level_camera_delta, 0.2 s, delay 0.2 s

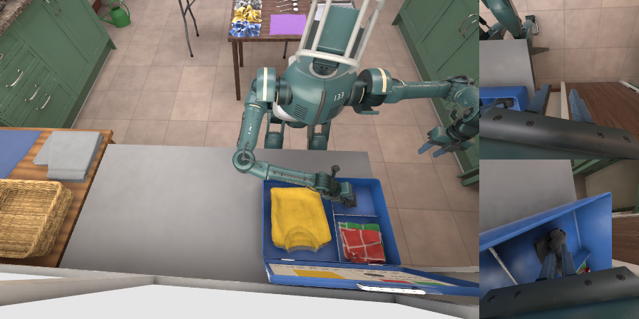R 418 908 273, 72 69 -9, 69 -72 -8, 10. L 688 752 402, -2 100 -1, 95 1 -32, 41. Base. Camera 1725, -4 89 46, 100 5 0

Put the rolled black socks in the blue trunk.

R500501500500500500515 B500500500
